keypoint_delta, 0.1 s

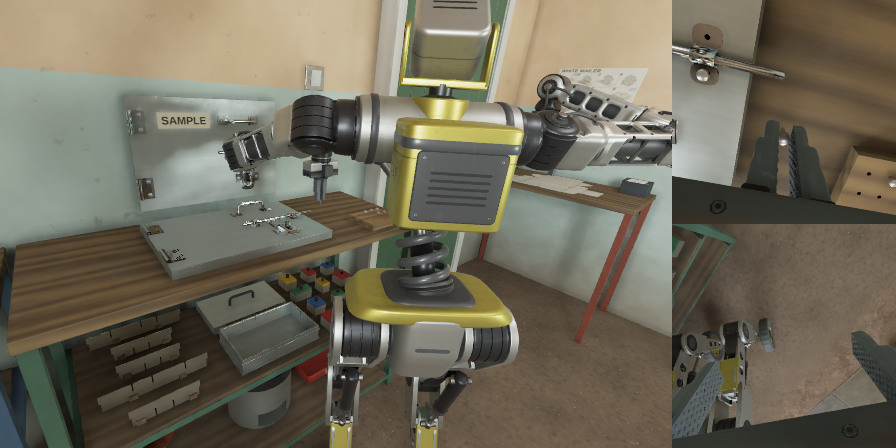R 546 160 904, 0 100 0, 100 0 2, 110. L -34 324 1069, 0 100 0, 77 0 64, 10. Base. Camera 415, 2 36 93, 100 -6 0

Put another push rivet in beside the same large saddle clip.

L437507494492500494508500507 B500500500
